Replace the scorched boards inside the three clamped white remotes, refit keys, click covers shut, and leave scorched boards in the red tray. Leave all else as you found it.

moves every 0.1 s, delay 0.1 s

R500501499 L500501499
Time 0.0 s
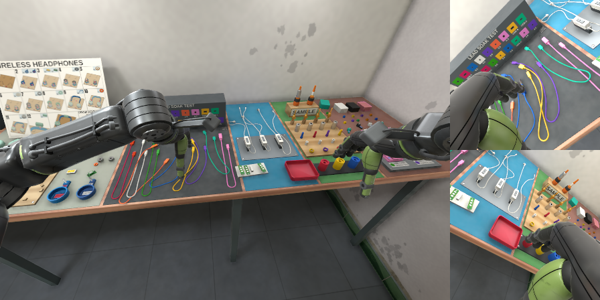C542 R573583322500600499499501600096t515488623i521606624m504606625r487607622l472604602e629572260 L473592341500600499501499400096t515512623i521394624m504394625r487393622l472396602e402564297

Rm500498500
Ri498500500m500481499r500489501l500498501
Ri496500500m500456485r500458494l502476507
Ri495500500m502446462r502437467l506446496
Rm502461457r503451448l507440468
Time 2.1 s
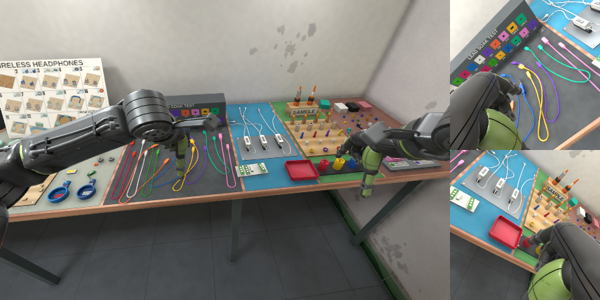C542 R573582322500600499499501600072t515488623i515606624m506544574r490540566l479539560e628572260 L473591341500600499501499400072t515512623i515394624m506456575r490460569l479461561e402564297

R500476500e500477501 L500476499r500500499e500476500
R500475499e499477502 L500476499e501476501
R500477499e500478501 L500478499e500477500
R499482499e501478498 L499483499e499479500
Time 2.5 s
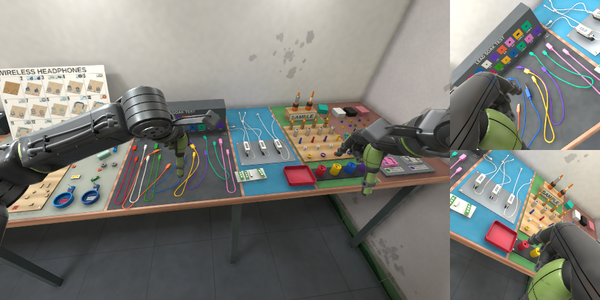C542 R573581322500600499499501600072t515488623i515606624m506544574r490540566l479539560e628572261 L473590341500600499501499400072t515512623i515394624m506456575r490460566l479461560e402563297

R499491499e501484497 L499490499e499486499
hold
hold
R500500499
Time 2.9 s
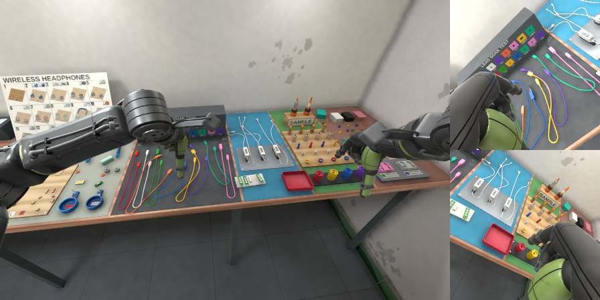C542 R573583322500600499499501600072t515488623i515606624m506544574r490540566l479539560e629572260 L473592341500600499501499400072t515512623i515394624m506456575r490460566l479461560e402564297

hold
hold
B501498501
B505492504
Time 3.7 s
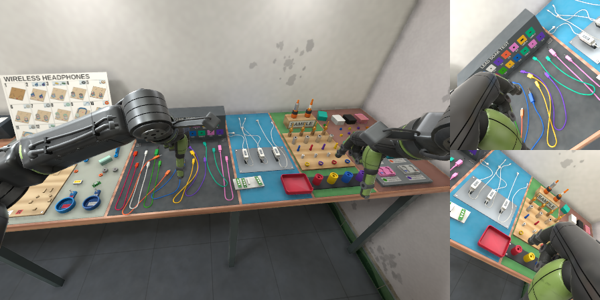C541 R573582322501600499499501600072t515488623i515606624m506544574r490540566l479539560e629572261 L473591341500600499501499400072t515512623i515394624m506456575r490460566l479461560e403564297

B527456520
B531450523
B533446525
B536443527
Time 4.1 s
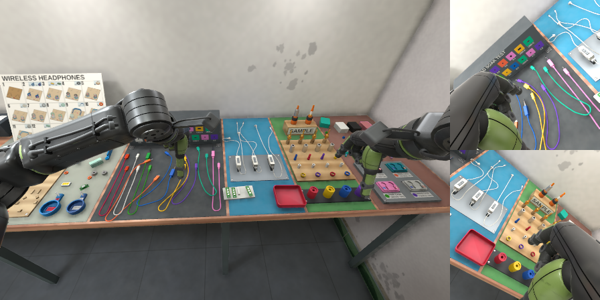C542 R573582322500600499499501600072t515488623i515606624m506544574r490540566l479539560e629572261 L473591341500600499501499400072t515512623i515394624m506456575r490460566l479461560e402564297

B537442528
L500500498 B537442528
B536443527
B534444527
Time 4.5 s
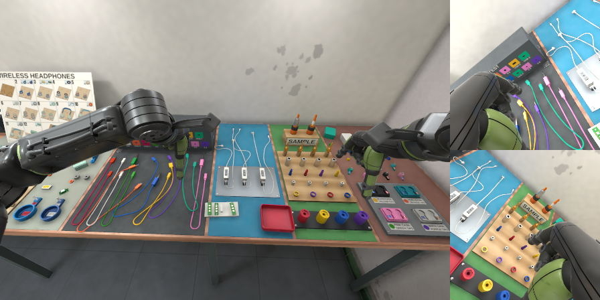C542 R572583319500600498499502600072t515488623i515606624m506544574r490540566l479539560e628570254 L473592338499600498501498400072t515512623i515394624m506456575r490460566l479461560e401563292

B533446525
B530450523
B527456521
B525461519
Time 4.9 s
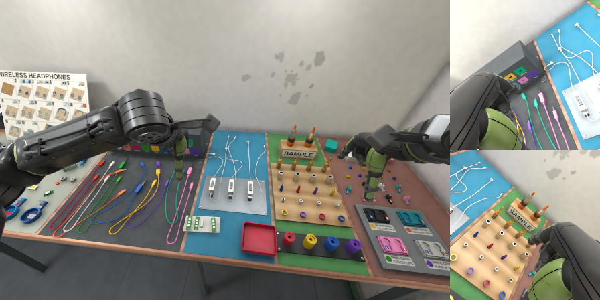C542 R572582318500600499499501600072t515488623i515606624m506544574r490540566l479539560e629570255 L473591338499600499501499400072t515512623i515394624m506456575r490460566l479461560e401563293

B520468515
B515476511
B510484508
B505492504
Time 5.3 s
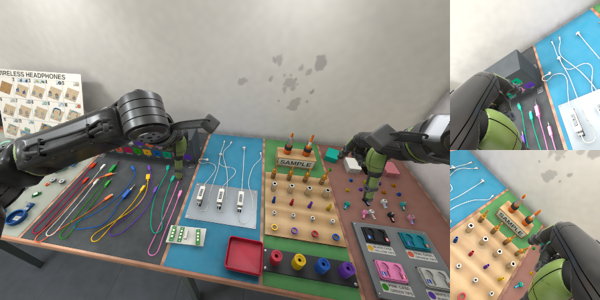C542 R572582318500600499499501600072t515488623i515606624m506544574r490540566l479539560e628570255 L472591337499600499501499400072t515512623i515394624m506456575r490460566l479461560e400563292

hold
hold
hold
hold
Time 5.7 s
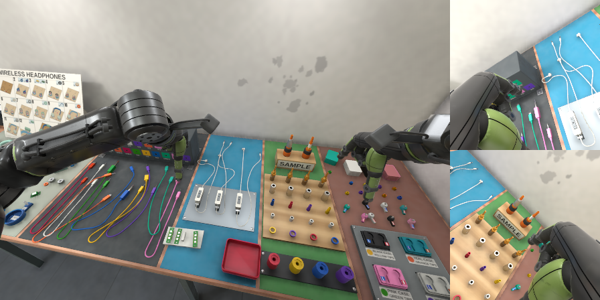C542 R572582318500600499499501600072t515488623i515606624m506544574r490540566l479539560e629570255 L473591338500600499501499400072t515512623i515394624m506456575r490460566l479461560e401563293

R500502500500499500500t500501500i500499500 L500501500500501500500t500499500i500501500
R492503500501495498500t500512501i500489501 L497502499500505500500t500488501i500511501
R482504500503491497500t500512501i500487501 L494502499500510500500t500488501i500513501
R471507501504488496500t500514501i500485501 L492503500501513500500t500487499i500515495
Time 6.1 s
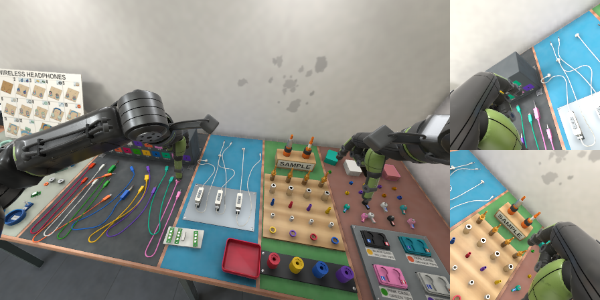C542 R571583319501600499496501600066t515492624i515601625m506544574r490540566l479539560e628570256 L472591338499600499498499400066t515508624i515399625m506456575r490460566l479461560e400563292

R464509503504487496500t500513500i500486500 L491505500501514499500t500489493i500514487
R458511504504486496500t500513500i500487500 L489507501500515499500t500487485i500507490
R455512505504485495500t500513500i500488500 L487507501500516500500i500503492
R455513505504485495500t500511500i500488500 L485508502501517500500i500502496
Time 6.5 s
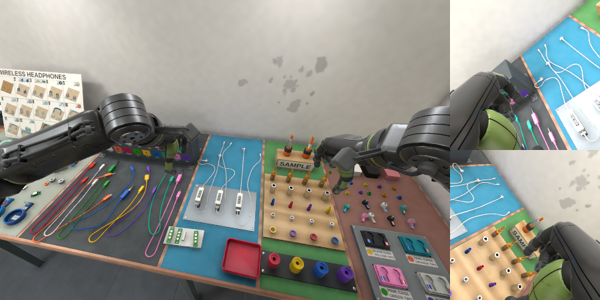C542 R557587321507600506477496597038t515509624i515582625m506544574r490540566l479539560e622576268 L469593339500600499477499403037t515490617i515418614m506456575r490460566l479461560e394565287

R455512504505485495500t500510500i500494500 L484510502500518499500t500497500i500506496m500500499r500500499l500500499
R455512504505484495500t500508500i500495500 L483511502500518499500t500500499i500501498r499500500l501500500
R455512505505483495500t500501500i500496500e468515525 L482510502501518499500r499500500
R456513505505483495500t501512497i501483496m500500498r500500498l500500498 L482510502501518500500i500498500r500500501
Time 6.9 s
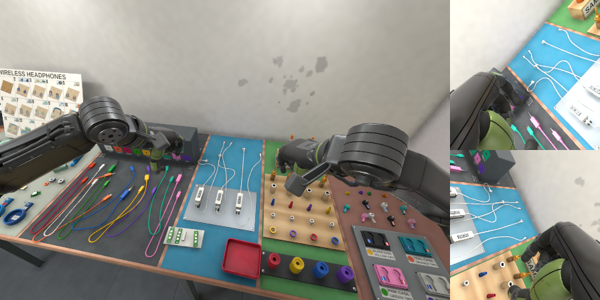C542 R538592324513598514455493589020t515522625i516572625m506544574r490540566l479539560e610582282 L462597340500600499453500412031t515485610i516422609m506456574r490460566l479461559e386567279

R456513504505483495500t500506499i500494499m500500499r500500499l500500499 L483511502501519500500m500500501
R456513504505483495500t501516496i502487496m500500498r500500498l500500498e475503518 L484512502500519500500
R456514504504483496500t499495501i499508502m500500501r500500501l500500501e477497517 L484512503500519500500r500500499
R459518504504484496500e479498514 L485513502501519500500
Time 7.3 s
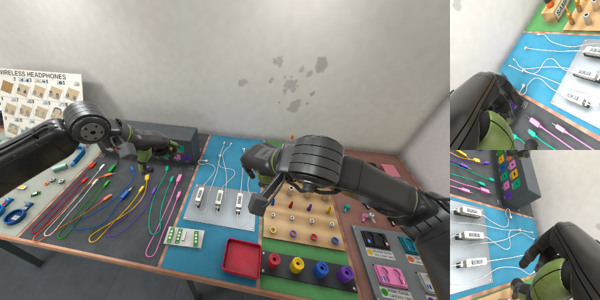C542 R519598327516596525433492573004t516532623i516560623m506544573r490540565l478539558e597585291 L455602342501600500430500428032t515486609i516420609m506456574r490460567l479461560e382569273

R461523504505484495500m500500502e483493513 L486515502501520500500
R464528503505483495500e489488511 L488517501500520500500
R468531503505484496500e490483511 L491518501500519500500
R469533503504485496500e488482512 L492519500501519500500
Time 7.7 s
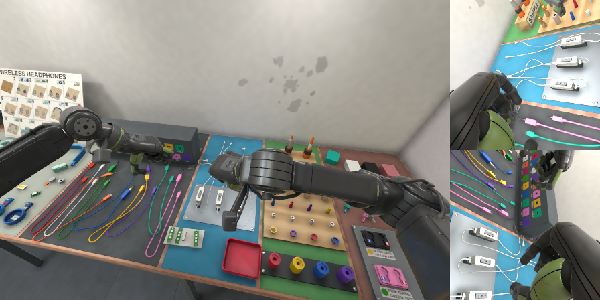C542 R502607329516592535416494554015t515525624i515568625m506544574r490540566l478539559e589581297 L449609343502600500413501451032t515486609i516420609m506456575r490460566l479461560e382571272

R469533503504485496500e483481513 L492518500501519500500
R471530503504486497500e478480513 L492517500501518499500
R474528502503487497500e479484511 L493517500501518500500
R480521501503487497500e483486508 L494516500501517500500
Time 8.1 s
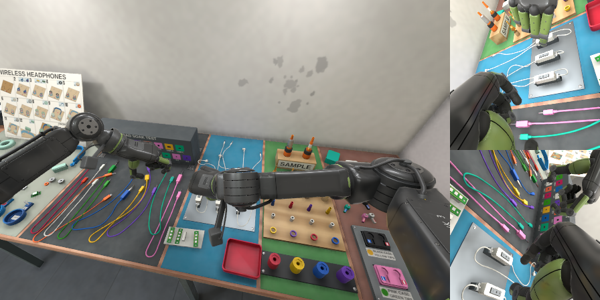C542 R488621331513589544406497534016t514525624i515568625m506544574r490540566l478539559e581573303 L445616344503600500403503477032t515486609i516420609m506456575r490460566l479461560e384575274

R487514500503489497500e487487506 L495513500500516500500
R495508499502493498500e492489504 L496511500500516500500
Re499497501 L497508499501515501500
L498506499501514501500
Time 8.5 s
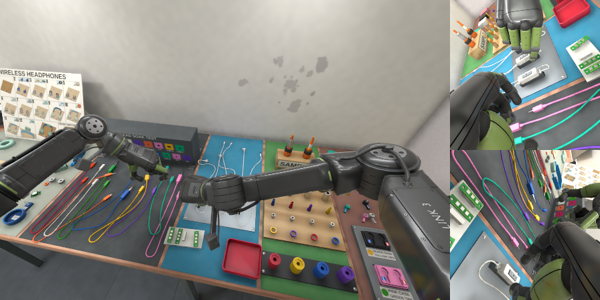C542 R481627333510586550402501519016t514525624i515568625m506544574r490540566l478539559e575567305 L442623344503600499400504502032t515486609i516420609m506456575r490460566l479461560e389577278

R501500498 L499504499500512500500
L500503499500507500500
hold
hold
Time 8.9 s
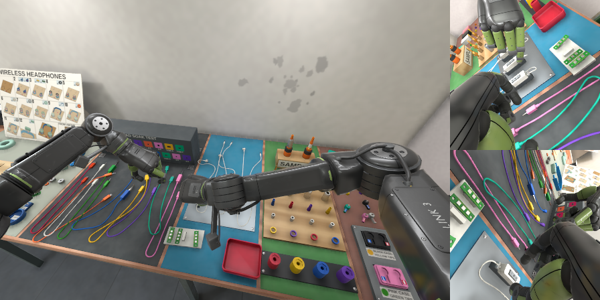C542 R481627333510586550402500519016t514525624i515568625m506544574r490540566l478539559e575567305 L441625345504600499402504519032t515486609i516420609m506456575r490460566l479461560e392578281

hold
L500499498500500500500
hold
R501500497
L501500498
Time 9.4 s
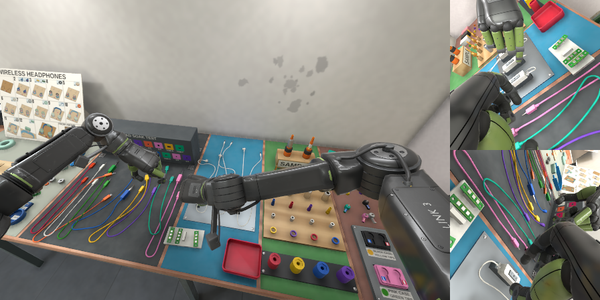C542 R481627333510586549402500519016t514525624i515568625m506544574r490540566l478539559e575567305 L441625345503600499402503519032t515486609i516420609m506456575r490460566l479461560e392578281

hold
hold
R500505505e496493502
R499509513e492491503
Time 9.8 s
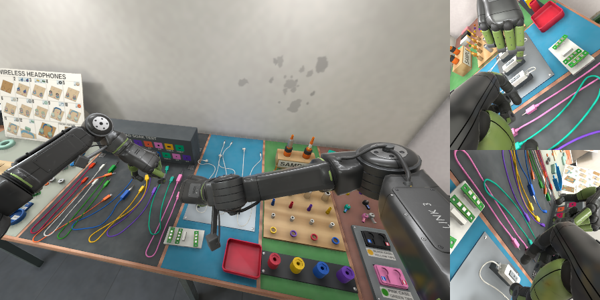C542 R481627332510586549402500519016t514525624i515568625m506544574r490540566l478539559e575568305 L441625345503600499402503519032t515486609i516420609m506456575r490460566l479461560e392578281

R497514521499500501500e490494503
R497518525e484494504
R498519518e486499503
R499518507
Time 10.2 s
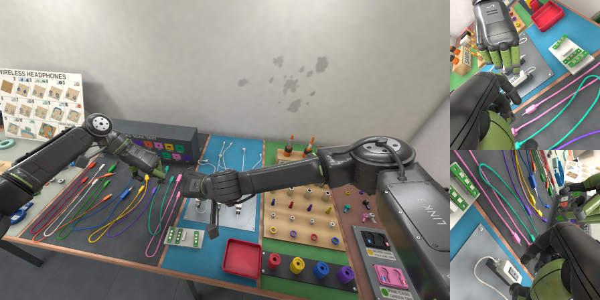C542 R480633341509587549402500519016t514525624i515568625m506544574r490540566l478539559e571564307 L441625345503600499402503519032t515486609i516420609m506456575r490460566l479461560e392578281

R500514500
R501509499500501500500
R501504498
R501502498
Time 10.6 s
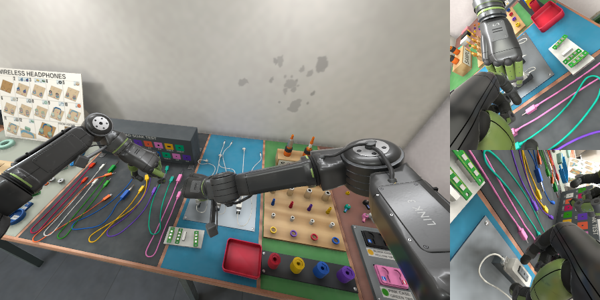C542 R479639343509587549402500519016t514525624i515568625m506544574r490540566l478539559e569567307 L441624345503600499402503519032t515486609i516420609m506456575r490460566l479461560e392578281

hold
hold
R501500499t501504500i500496500
R501500499501499500500
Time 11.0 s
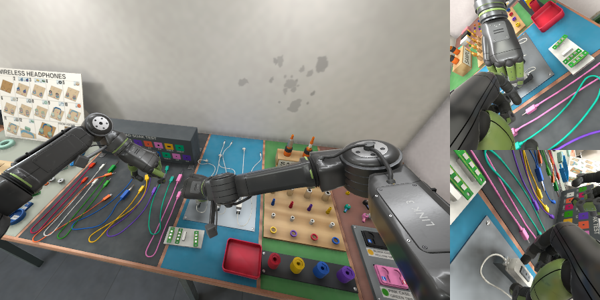C542 R479639343510587549402500519016t515525624i515568625m506544574r490540566l478539559e569567307 L441625345503600499402503519032t515486609i516420609m506456575r490460566l479461560e392578281

R501500499t500504500i500496500
Rt500503500i500496500
Rt500503500i500496500
Rt500503500i500495500
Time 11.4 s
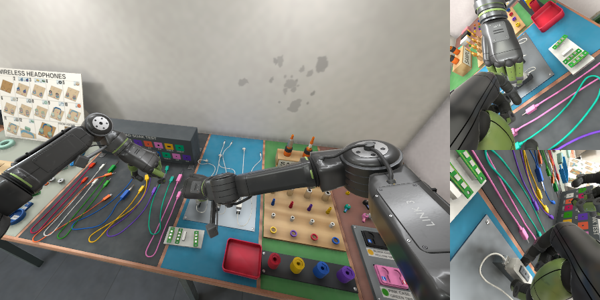C542 R479639344509586549402500519008t515530624i515563625m506544574r490540566l478539559e569567306 L441625345503600499402503519032t515486609i516420609m506456575r490460566l479461560e392578281

Rt500503500i500499500
Rt500499500i500498499
Rt501512496i502486495m500500498r500500499l501500499
Rt503525491i505473489m500500497r500500497l501500497
R501499498t504533485i507466482m500500497
R501496498m500500497r500500497l501500497
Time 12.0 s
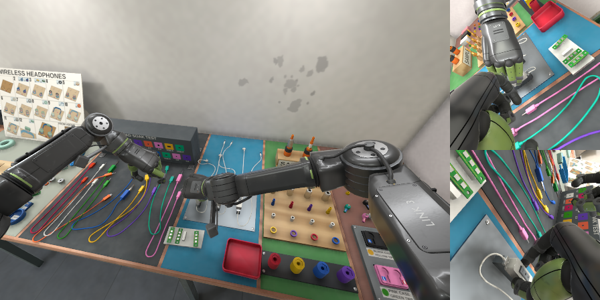C542 R479639344509587549402500519004t515533624i516560625m506544573r490540565l479539558e569567306 L441625345503600499402503519032t515486609i516420609m506456575r490460566l479461560e392578281

R501494498t504533484i507467482m500500497r500500497
R501491498t504532485m500500497r500500497l500500498
R502490497m500500497r500500497l500500498
R501490498
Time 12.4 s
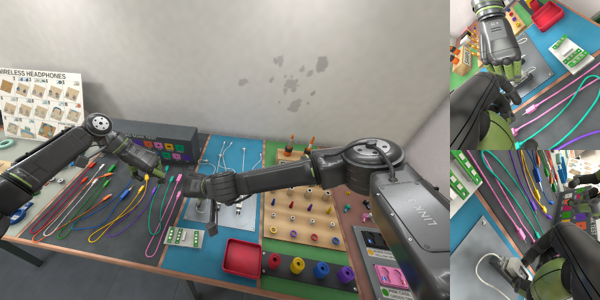C542 R479637344509587549402500519003t516533624i516560625m506544569r490540561l479539555e570566307 L441624345503600499402503519032t515486609i516420609m506456575r490460566l479461560e392578281

R501494498m500500497r500501497l500501498
hold
Rm500500497l500501498
Rm500500497r499501499
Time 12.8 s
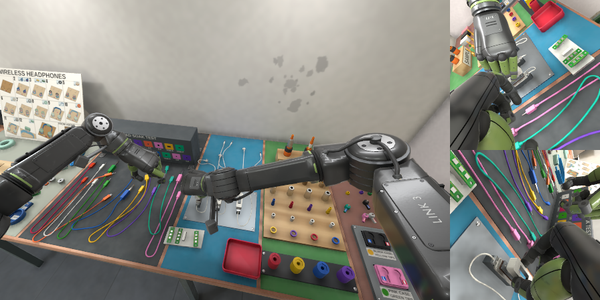C542 R479634343509587549402500519003t516533624i516559625m506544566r491540558l479540553e570563307 L441625345503600499402503519032t515486609i516420609m506456575r490460566l479461560e392578281

R502499498t503530487i506469485m500501498l500501499 L503500498t501495498i501506498
R509494497500501500500t502523491i505475489m500501498r499501499 L512501498t501496500i500501500
R519489495500502500500t502518494i504480492r500501499l500501499 L523502498t500497499i500503499m500500498r500500498l500500498
R535489492500503500500t501515495i503483493r500502499 L538504498t501498499i501506499m500500499r500500501l499500500e520503517
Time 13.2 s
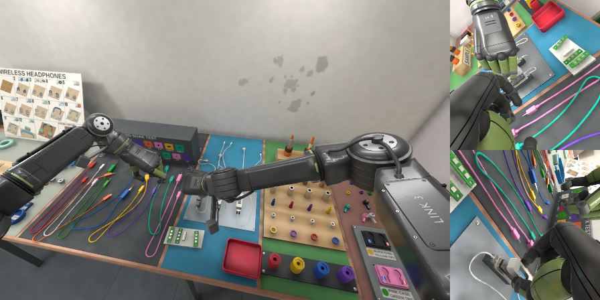C542 R481633343510586549402500519004t515533624i516560625m506545563r490541557l478541551e571563307 L443625345503600499402504519027t516483608i516424608m506456575r490460566l479461560e393578281

R548491490500503500500t501513496i502485495 L548506498t501493498i501508499r500500501l500500501
R555492490500503500500t501511497i500487496 L553509499t500497499i500502499r500500501l501500500
R556493489500504500500t501510497i501489496 L554514498t500498500i500502500m500500501l501500500
R555494488500504499500i502489496 L549518498t500499500
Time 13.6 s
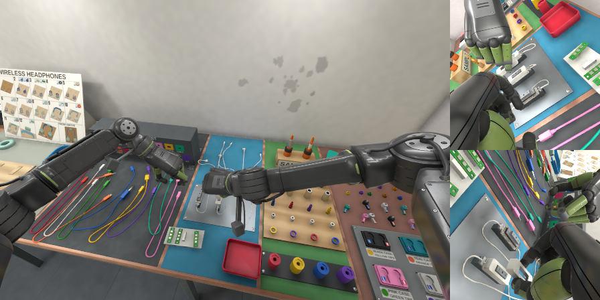C542 R499629340511586549403500524005t515532624i516560625m507545562r490543556l478542550e589559301 L462628345503600499402503519019t517478606i517430608m506456574r490460566l479461560e400581287

R554495489499504499500t502509498i502490497 L541521498
R554497489499503500500i501491497 L527521499i500502499
R551497489500503500500 L512517499t501497499i501504499m500500498r500500498l500500498
R540498491500503499500t501508497 L503509498t500499500i500500501m500501500r500499500l499500500
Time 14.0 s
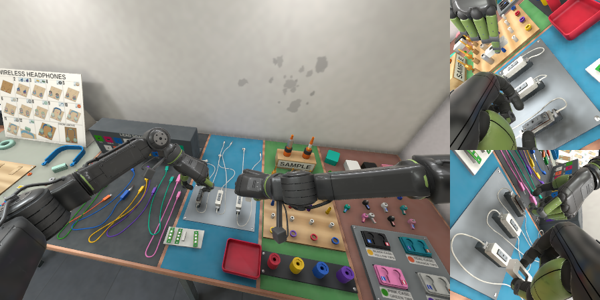C542 R523627336514587548404500529006t515531624i516560625m507545562r490543556l478542550e609556288 L479636345503600499402503519018t517477606i517431607m506456574r490460566l479461560e410586291

R526499494500503499500i501492498 L500503498i500499500m500500501r500500501l500500501
R512500497 Li499498500m500500501r500500501
R503500498 Li500499500
Rt500508498
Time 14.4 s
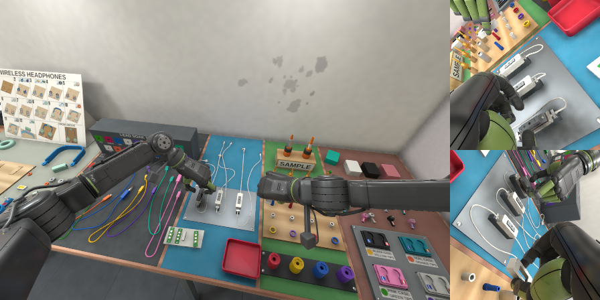C542 R536626334516586548405500532006t516532624i516560626m507545562r490543556l478542550e618555278 L480639345503600499402503519016t517475606i517431607m506457574r490460566l479461560e411588292

hold
hold
hold
L499499497
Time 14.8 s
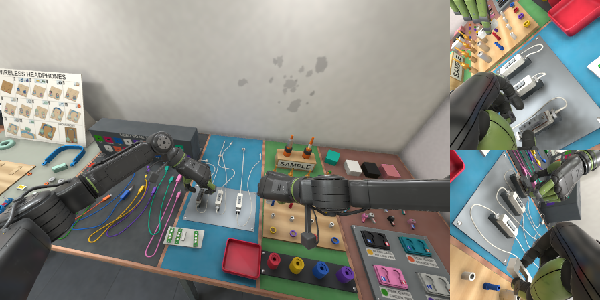C542 R536626334516586547405500532006t515532624i515560626m507545562r490543556l478542550e618555278 L480639345503600499402503519017t517475606i517431608m506457574r490460566l479461560e411588291

R498500499
L499499497
hold
R500501498
